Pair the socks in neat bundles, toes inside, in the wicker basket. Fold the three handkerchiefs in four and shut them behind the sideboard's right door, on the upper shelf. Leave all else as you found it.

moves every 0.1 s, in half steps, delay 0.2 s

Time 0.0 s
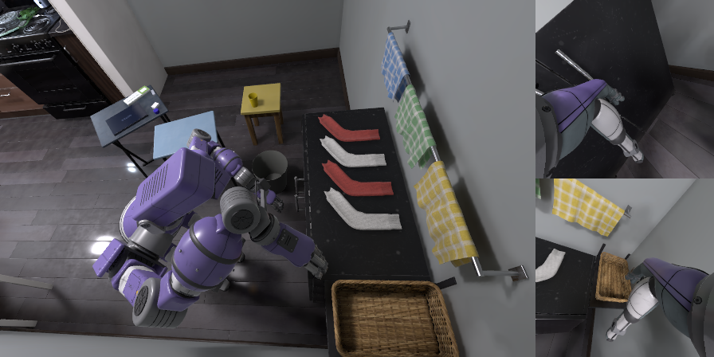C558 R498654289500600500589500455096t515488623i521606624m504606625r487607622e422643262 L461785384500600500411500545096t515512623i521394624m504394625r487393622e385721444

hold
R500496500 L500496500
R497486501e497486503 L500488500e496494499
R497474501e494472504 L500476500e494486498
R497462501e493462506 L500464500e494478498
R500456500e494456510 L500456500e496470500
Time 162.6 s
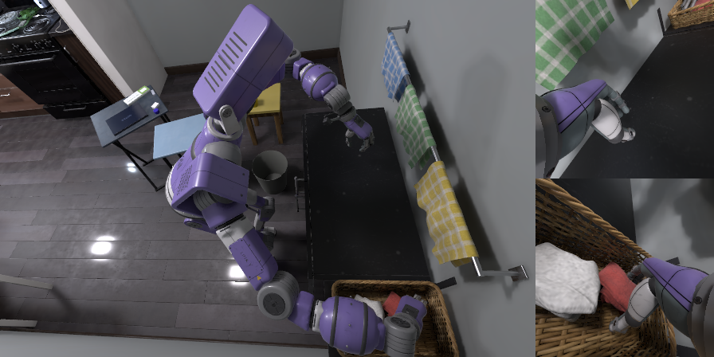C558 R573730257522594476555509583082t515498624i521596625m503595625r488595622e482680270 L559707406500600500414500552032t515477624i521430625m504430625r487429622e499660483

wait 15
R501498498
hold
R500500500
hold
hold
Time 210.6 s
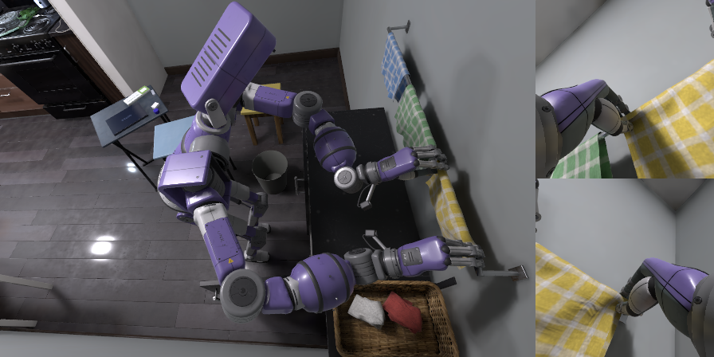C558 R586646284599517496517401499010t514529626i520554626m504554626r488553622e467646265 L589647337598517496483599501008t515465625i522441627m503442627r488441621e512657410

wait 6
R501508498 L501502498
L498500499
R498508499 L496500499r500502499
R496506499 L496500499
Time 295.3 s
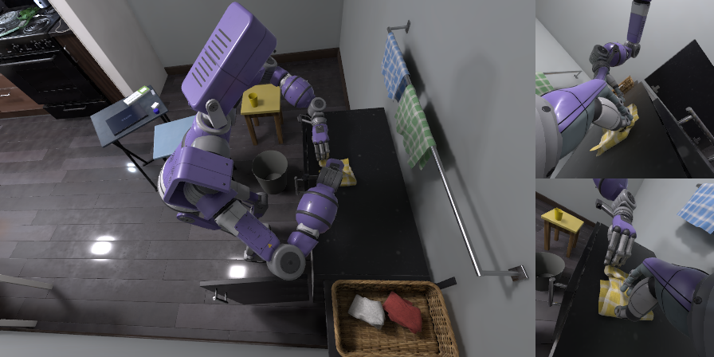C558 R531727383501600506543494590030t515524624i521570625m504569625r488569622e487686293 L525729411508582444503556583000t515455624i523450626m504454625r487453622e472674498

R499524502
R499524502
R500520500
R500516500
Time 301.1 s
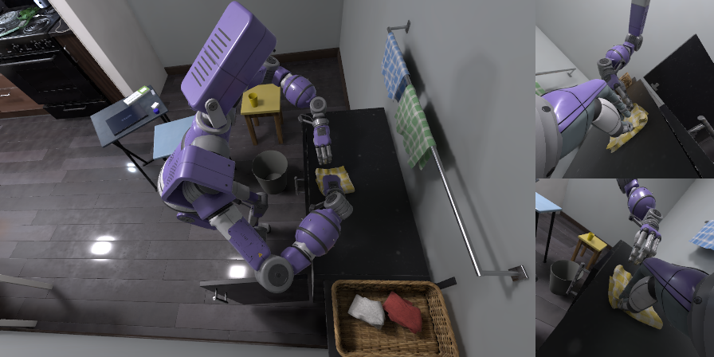C558 R528732372501597525504475597000t514536625i517550625m503550626r488547622e478686285 L527722404508589455503545589027t515474624i521432627m504432626r487430622e476670496

L542486486518500503500
L547488478518502503500e555480463
L551490475518502503500
L551492475519502501500
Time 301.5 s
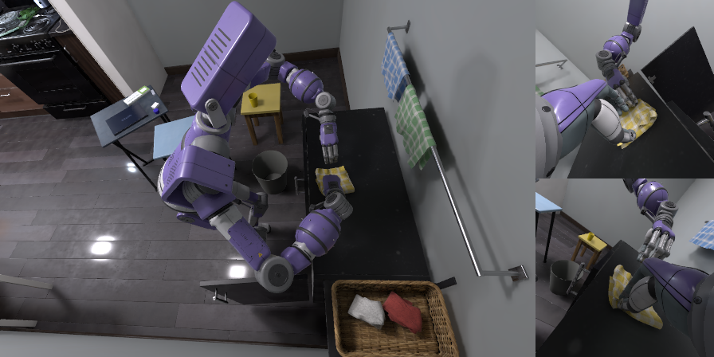C558 R528732372501597525504475597000t514536625i517550625m503550626r488547622e478686285 L534718403506594468503532595040t515481624i521426625m504426625r488425622e486666491

L546494475517500500500
L539498472514500501500
L533502470512500502500
L530504467512500502500
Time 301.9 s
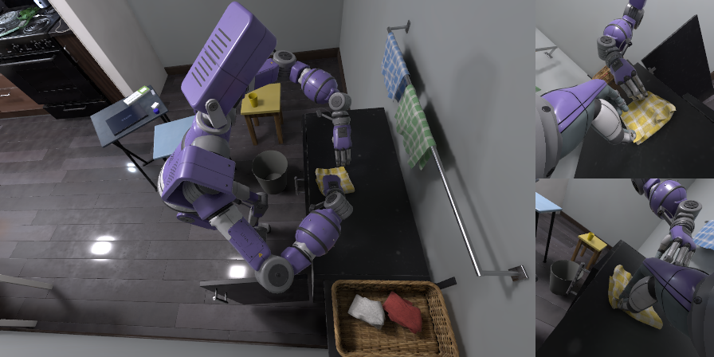C558 R528732372501597525504475597000t514536625i517550625m503550626r488547622e478686285 L545717397503598481504519598040t515481624i521426625m504425625r488425622e497664481

L525506463512500502500
L521508457510500502500e533490448
L516510453510500502500e532490446
L514510458508500501500e525494452
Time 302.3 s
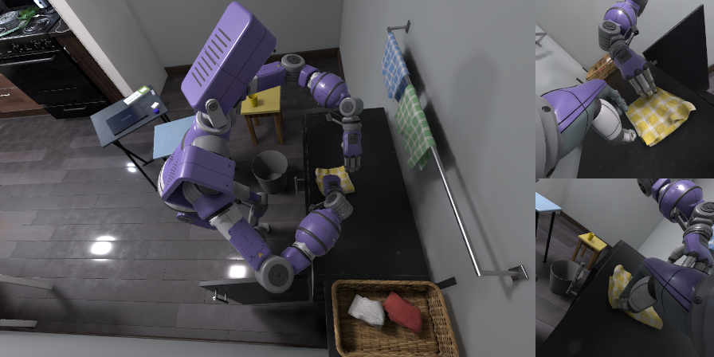C558 R528732372501597525504475597000t514536625i517550625m503550626r488547622e478686285 L551719389501599490503510599040t515481624i521426625m504425625r488425622e505662470

L510508469506500500500
L504504484504500501500
L500502494
hold
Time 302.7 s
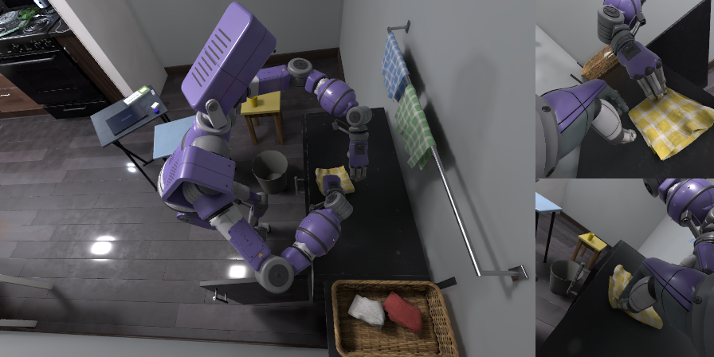C558 R528732372501597525504475597000t514536625i517550625m503550626r488547622e478686285 L553720383500600495504505600040t515481624i521426625m504425625r488425622e509661462

L500500500
Lt500496500i500502500m500503500r500503500
L498502495t500494500i500505500m500505500r500505500
L496502488501500498500t500494500r500505500
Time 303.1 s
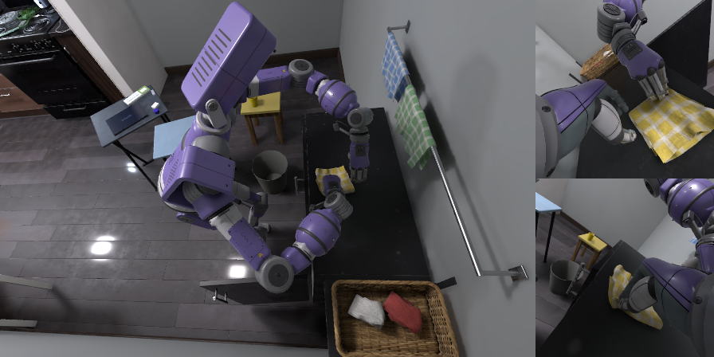C558 R528732372501597525504475597000t514536625i517550625m503550626r488547622e478686285 L553720383499600495503505600039t515480624i521426625m504426625r488425622e509661462

L493504480503500499500t500495500i500505500m500505500r500505500
L492506476t500500499i501500500m501500500r500504500
L492510476502500501500t500490498i500505499m500503499r500503500
L493512478503500499500t500499500i500502500m500502500
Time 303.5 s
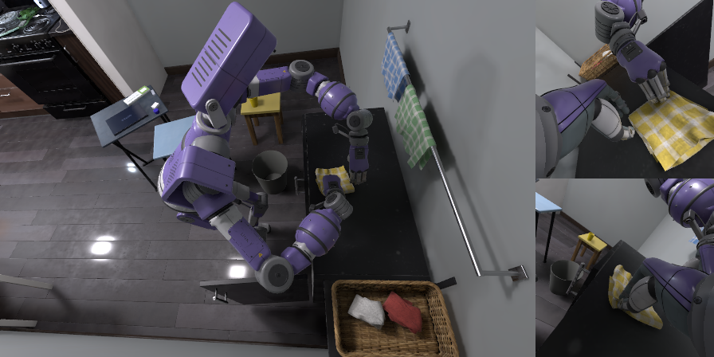C558 R528732372501597525504475597000t514536625i517550625m503550626r488547622e478686285 L552722378500600496503504600027t515474624i521431625m504431625r488433622e510662460

L493512480503500499500t500494499i500504499m500502500
L493512484504500501500t501484495i500510498m500506499
L493514484t500499500i500501500m500501500
L497514486503500499500t499508502i500497501
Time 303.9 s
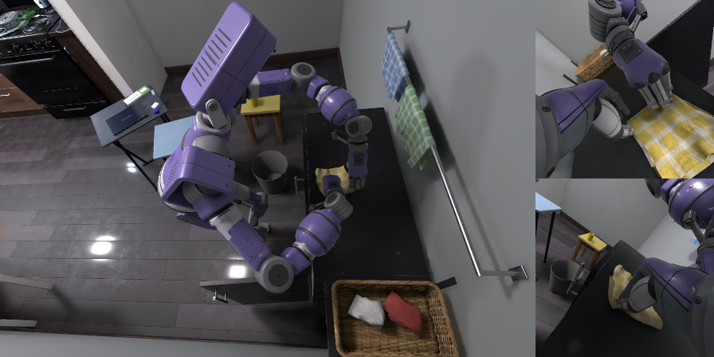C558 R528732372501597525504475597000t514536625i517550625m503550626r488547622e478686285 L551724375500600498504502600013t516464622i521438624m504435625r488433622e511662456

L497514490t499512503
L497514490
L497518492
L496520494
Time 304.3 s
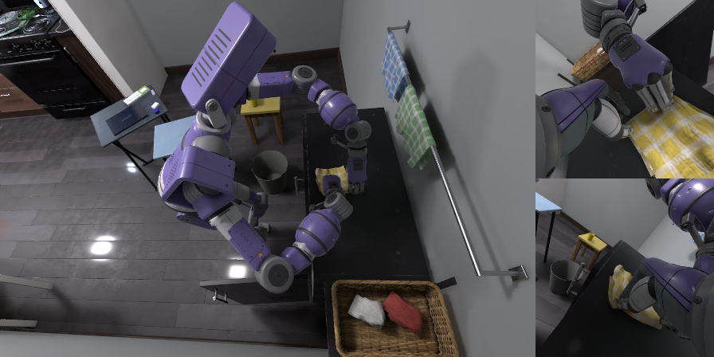C558 R528732372501597525504475597000t514536625i517550625m503550626r488547622e478686285 L550727372500600499504501600022t515472624i521435625m504435625r488433622e511664454

L497522497
L499522497
L499520497e501504492
L499516497
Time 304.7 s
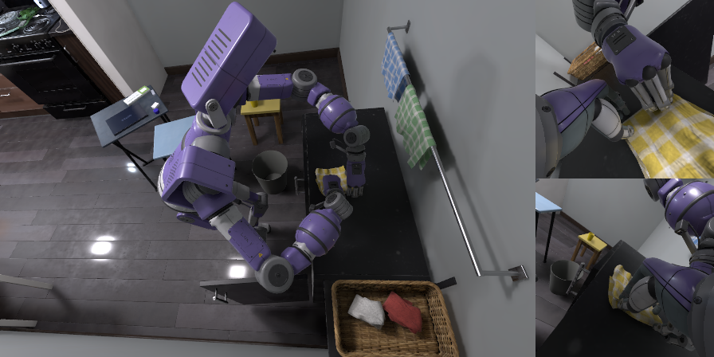C558 R528732372501597525504475597000t514536625i517550625m503550626r488547622e478686285 L550732371500600499504501600022t515472624i521435625m504435625r488433622e511666453

L501508498
hold
L500502500502500501500
R500500500
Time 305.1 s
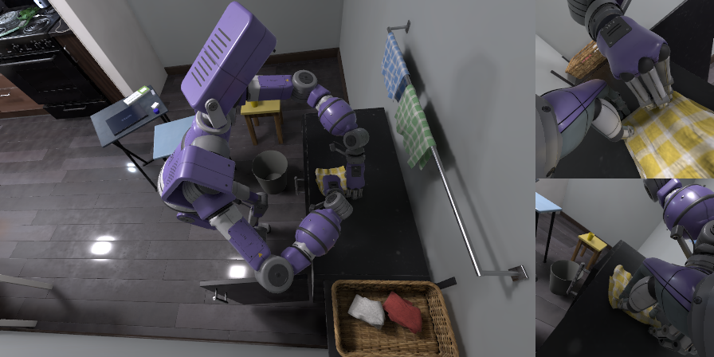C558 R528732372501597525504475597000t514536625i517550625m503550626r488547622e478686285 L549734371500600500504500600023t515473624i521435625m504435625r488433622e511667452

hold
Lt500497500i500502500m500502500r500503500
Lt500495500i500504500m500504500r500505500
Lt500495500m500504500r500505500
Lt500495500i500504500m500504500r500505500
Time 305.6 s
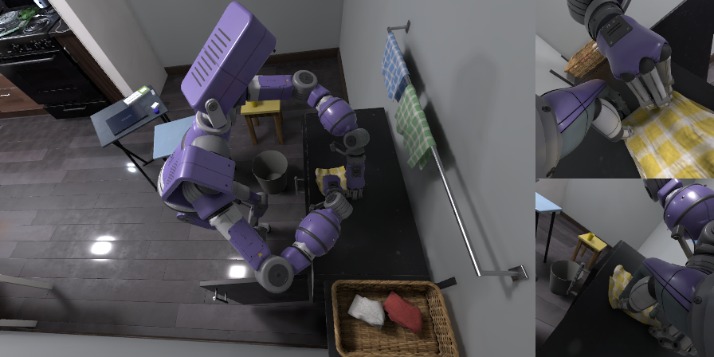C558 R528732372501597525504475597000t514536625i517550625m503550626r488547622e478686285 L549734371500600500504500600019t515471624i521437625m504436625r488436622e511666451

Lt500496500i500504500m500504500r500505500
Lt500496500i500504500m500504500r500505500
Lt500496500i500504500m500504500r500505500
Lt500495500i500504500m500505500r500505500
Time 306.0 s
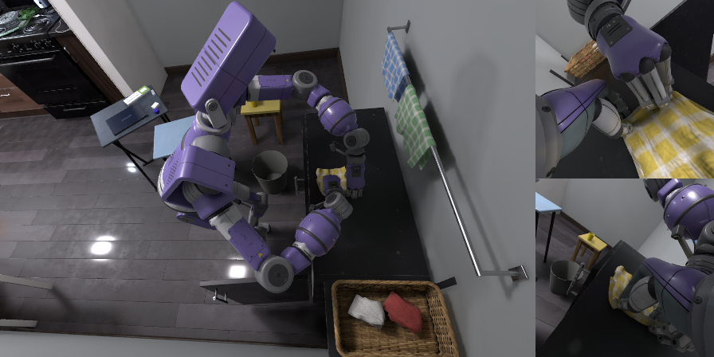C558 R528732372501597525504475597000t514536625i517550625m503550626r488547622e478686285 L550734371500600500504500600010t515466624i521441625m504441625r488442622e511666451

Lt500494500i500505500m500505500r500505500
Lt500494499i500505500m500506499r500505500
Lt500499499i500506500m500507499r500505500
Li500506499m500508499r500504500
